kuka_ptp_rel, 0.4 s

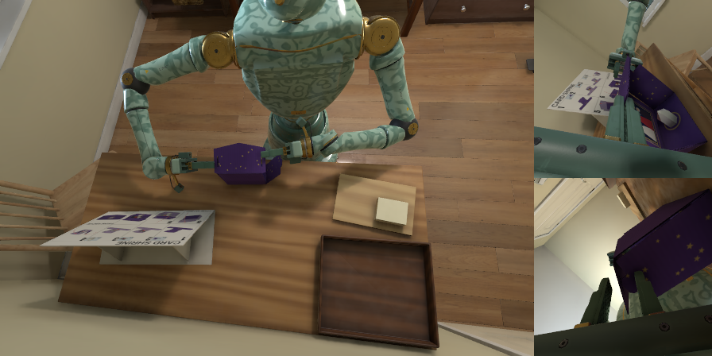R joints 54 81 -68 96 -29 89 -26, 412 -297 135, 3 100 0, -41 1 -91, 32. L joints 51 26 -64 120 -118 28 -90, 390 -117 152, 10 -99 -5, -42 1 -91, 1. Torso joints 269. Base. Camera 758 -12 996, -32 -11 -94, 0 99 -12

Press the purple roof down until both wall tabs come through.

R: PTP_REL {A1 -0.15, A2 -0.27, A3 0.42, A4 1.35, A5 0.59, A6 -2.02, A7 1.16}
L: GRIP(0.2)
